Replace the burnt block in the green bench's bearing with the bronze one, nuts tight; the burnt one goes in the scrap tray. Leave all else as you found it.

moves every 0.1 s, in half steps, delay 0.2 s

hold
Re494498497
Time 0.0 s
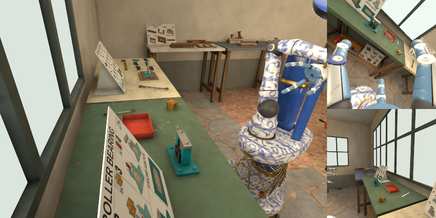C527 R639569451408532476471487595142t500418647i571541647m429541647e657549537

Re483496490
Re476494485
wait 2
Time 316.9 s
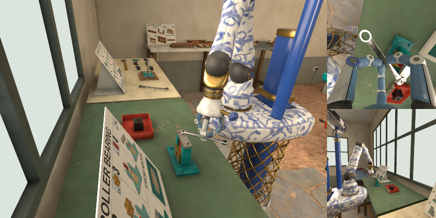C527 R538600395496600492400495493007t500492633i517509633m494503632e569487456

R483500464500552500500
R478500461500556500500
R480500472500544500500
R490498485500526500500
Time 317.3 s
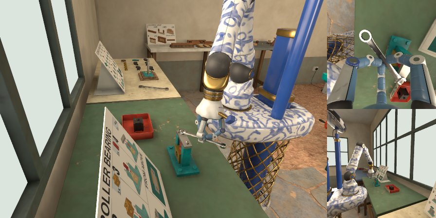C527 R535600389494600494402495518007t500492633i517509633m494503632e567489450

hold
R500500500
hold
hold
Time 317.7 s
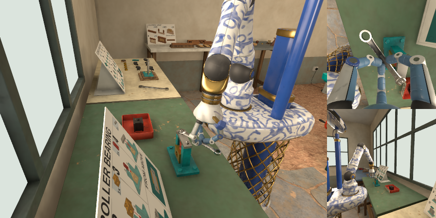C527 R533600387493600495406495534007t500492633i517509633m494503632e567490448

hold
R500498502500498500500
R503498504500496500500
R503500504500494500500
R505500503500494500500
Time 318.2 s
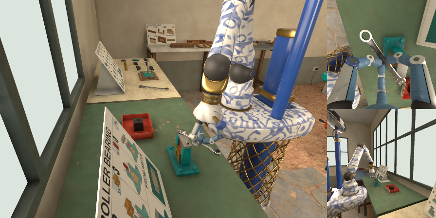C527 R533600387493600495406495532007t500492633i517509633m494503632e567490449

R506500501500494500500
R508498499
R510498497
R513498494
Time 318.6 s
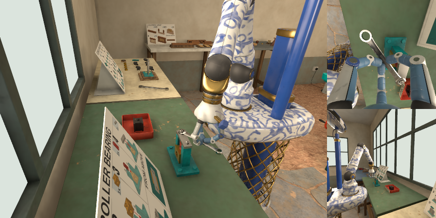C527 R534600387493600495404495529007t500492633i517509633m494503632e567490449

R509498495
R504500497
hold
hold
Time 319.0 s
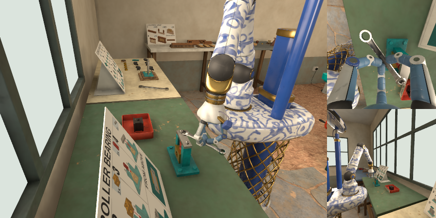C527 R536600386493600495404495529007t500492633i517509633m494503632e568490449

R500498500
hold
R502498500
R508498497
R511498494
R513494492
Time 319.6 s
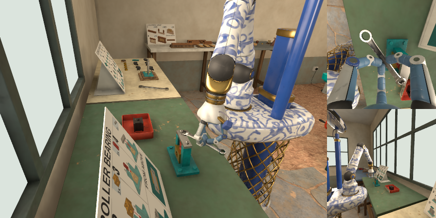C527 R537600386493600495404495529007t500492633i517509633m494503632e568490449

R513490492
R511484494
R506482503500494500500
R507484535500462500500
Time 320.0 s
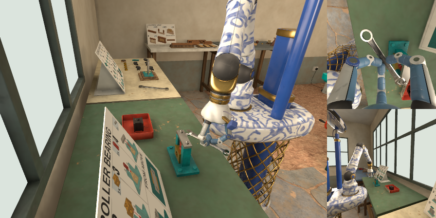C527 R540597384493600494404495528007t500492633i517510633m494503632e569489449

R505486568500428500500
R499490581498412500500
R490494578500408500500
R479496569500410500500
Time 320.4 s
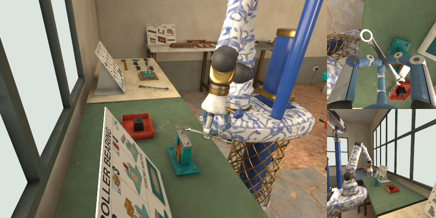C527 R540595396496600492401495485007t500492633i517510633m494503632e574485459

R472496564500412500500
R465496557500412500500
R463498552500414502500
R460498544500416502500
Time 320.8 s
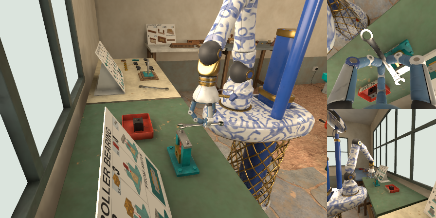C527 R535595410502600491432495427007t500492633i517510633m494503632e575484465

R457498538502418502500
R454500533502420502500
R451500527500422500500
R448500521500424500500
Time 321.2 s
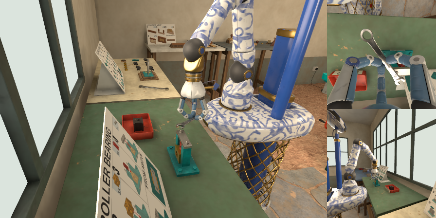C527 R525594420507600495495495400007t500492633i517510633m494503632e570485467

R448502517500428502500e453516508
R447502511500432502500
R446502507498436502500
R449502499498440502500
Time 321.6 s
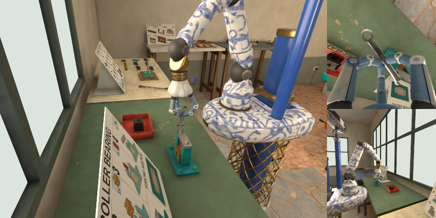C527 R515595423509600499541495409007t500492633i517510633m494503632e560488469

R451502495500442502500
R453502492500444502500
R456504490500450500500
R460502485498454500500
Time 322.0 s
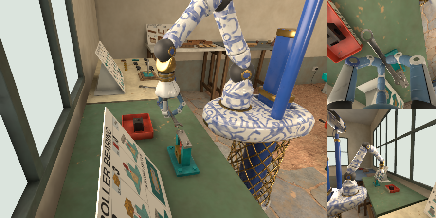C527 R504595422509600503576495436007t500492633i517510633m494503632e550493469

R461502483498458502500
R465502483500462502500
R471504482500468502500
R484508488498482502500
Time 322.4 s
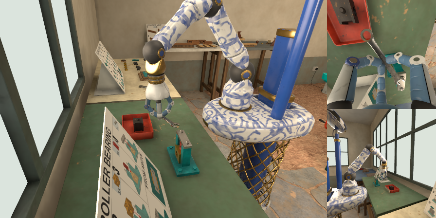C527 R495596419508600506593495463007t500492633i517510633m494503632e542498467

R495510497
R502506500500500500500
R502502500
hold
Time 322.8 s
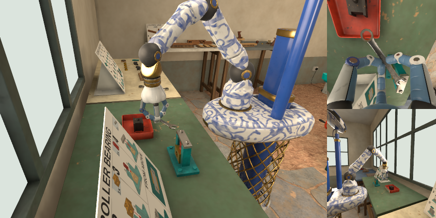C527 R493598418507600506596495471007t500492633i517510633m494503632e539500466

hold
R508506501501498496500
R516512502505496491500
R516510500
R512506496502500498500
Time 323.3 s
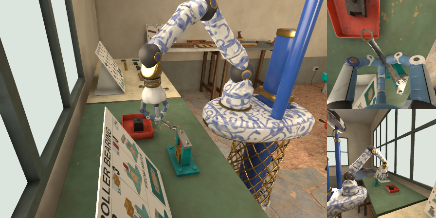C527 R495599418509599507596493472007t500492633i517510633m494503632e538501466

R511502494
R511500492
R509498491500496500500
R507500491500494500500
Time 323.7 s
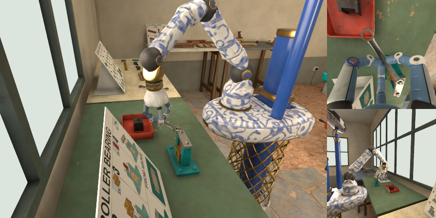C527 R497600417511599508596492473007t500492633i517510633m494503632e539501465

R510500497500502498500
R513500504500510498500
R508500503
R502498498500498500500
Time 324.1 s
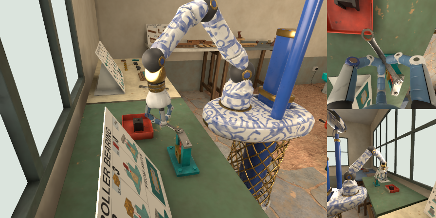C527 R500600416512599508595491471007t500492633i517510633m494503632e539501465

R497498496
hold
hold
R516498516497528505500
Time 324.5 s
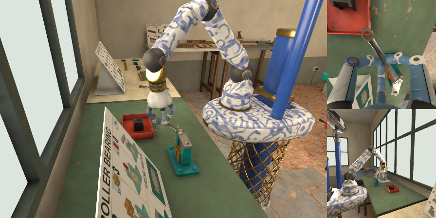C527 R500600415512599508596491472007t500492633i517510633m493503632e539501465

R533498532495558509500
R545496534497568506500
R546498526498568502500
R545500520500568498500
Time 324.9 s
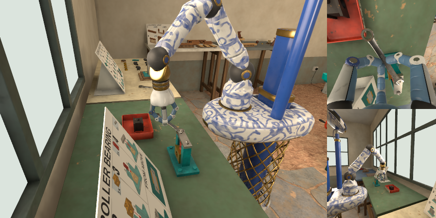C527 R504600420509600503585494447007t500492633i517510633m493503632e548494468

R551498515502568498500
R550498509502566498500
R551498503500566498500
R550498495500564498500
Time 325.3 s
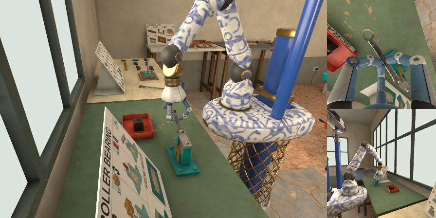C527 R515600423508600498548494412007t500492633i517510633m493503632e559488468

R549498489502564498500
R546498484502564498500
R543500478500564498500
R539500474500562500500
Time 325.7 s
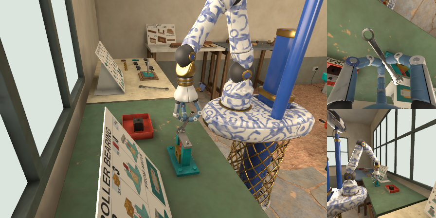C527 R527600421506600494495494400007t500492633i517510633m493503632e568485467

R534498471500560500500
R532498467500558498500
R528498466500558498500
R523500463500556498500
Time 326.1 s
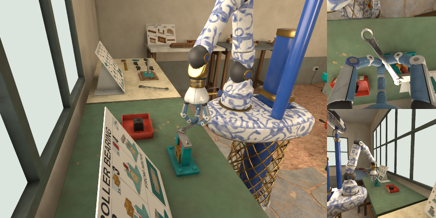C527 R534600415503600492456494410007t500492633i517510633m494503632e573484465

R519500461500556498500
R513500462500554500500
R509498462500552500500
R507498463500550498500
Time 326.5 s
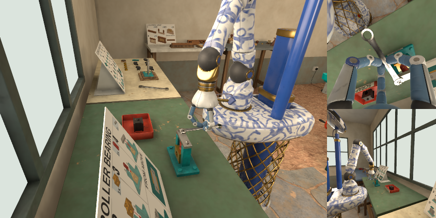C527 R538600406499600492420494440007t500492633i517510633m494503632e573485462

R501500464500546498500
R499500466498544500500
R495500466500544500500
R494500469500542500500
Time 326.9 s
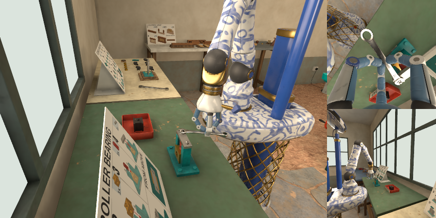C527 R539600399497600492405495468007t500492633i517510633m494503632e572486458

R492500471500538500500
R490498473500536500500
R489500475500534500500
R489500477500532502500
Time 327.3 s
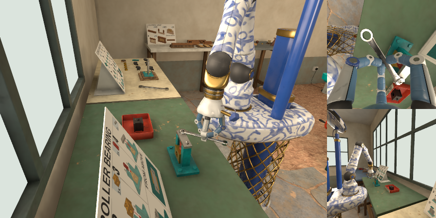C527 R537600393495600494400495499007t500492633i517509633m494503633e570488453

R487500480500530500500
R487500482498526500500
R488500486500522500500
R493500491500514500500
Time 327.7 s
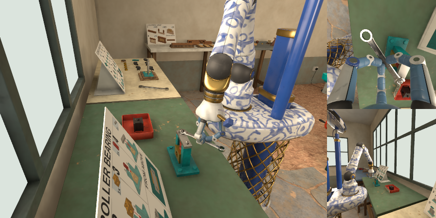C527 R535600388493600495403495522007t500492633i517509633m494503633e568489449

hold
hold
R500500502500498500500
R501500504500494500500
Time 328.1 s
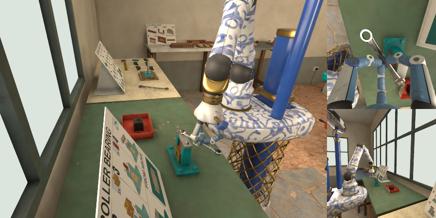C527 R534600386493600495405494530007t500492633i517509633m494503633e568490448

R503498504500492500500
R503498504500494500500
R505500503500496500500
R506500501
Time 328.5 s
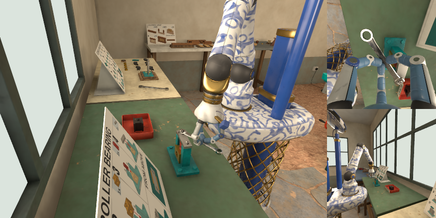C527 R534600387493600495404494526007t500492633i517509633m494503633e568490448

R512500496
R513500492
R509498495
R504498497
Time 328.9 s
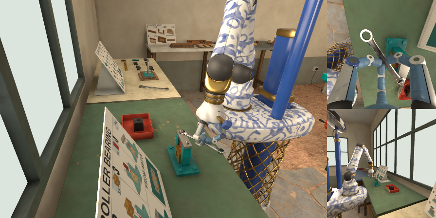C527 R536600386493600495403494525007t500492633i517509633m494503633e569489448

hold
hold
R506498497
R511496494
R515494494
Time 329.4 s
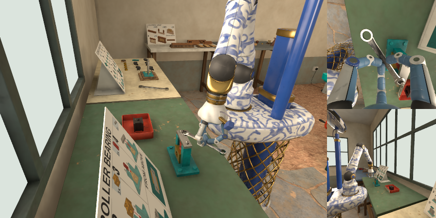C527 R537600386493600495403494525007t500492633i517510633m494503633e569489448

R515490494
R511484494
R506482501500492500500
R505484536500462500500
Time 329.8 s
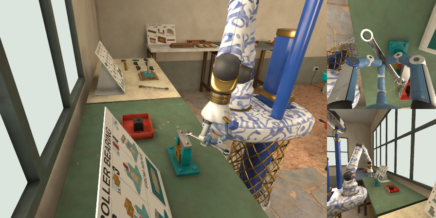C527 R540598385493600495403494525007t500492633i517510633m494503633e571489448

R504488570500428500500
R499490581500412500500
R490492576500410500500
R479496569500410500500
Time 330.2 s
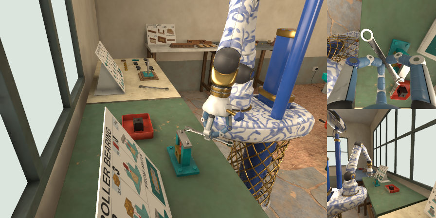C527 R541595394495600493401494489007t500492633i517510633m494503633e575485458

R470496565500410500500
R465496557500412500500
R463498552500414500500
R460498544500416502500
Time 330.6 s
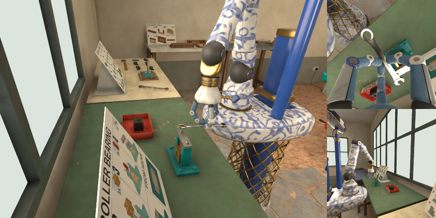C527 R536594409501600491429494430007t500492633i517510633m494503633e577483465

R455498538500418502500
R452500533500420502500
R451502527500422502500
R450502521500426502500
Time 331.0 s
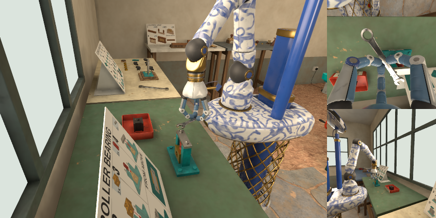C527 R528594418506600493484494402007t500492633i517510633m494503633e571484466

R448500517500428502500
R447502511500430502500
R448502505500434502500
R448502501500438502500
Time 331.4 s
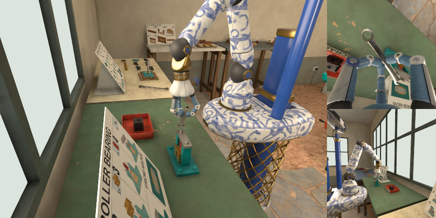C527 R517594423509600497538494408007t500492633i517510633m494503633e562487466

R451502497500442500500
R453504492500446500500
R454504488498450502500
R460502485498454502500
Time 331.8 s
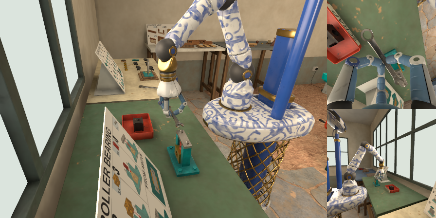C527 R505595423510599501575493435007t500492633i517510633m494503633e552492466

R463502483500458502500
R465502481500462502500
R471502482498468500500
R485506490498482500500
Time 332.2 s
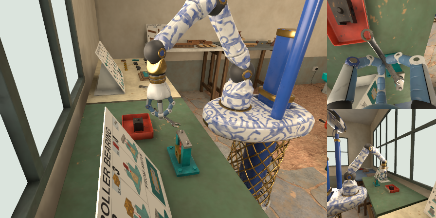C527 R495596419508600505594494467007t500492633i517510633m494503633e544497464

R495510497500494502500
R502508500
hold
hold
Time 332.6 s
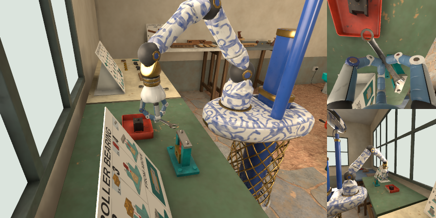C527 R493597417508600505597494475007t500492633i517510633m494503633e542499463

hold
hold
R506506499502502498500
R512510498503504495500
R512510496
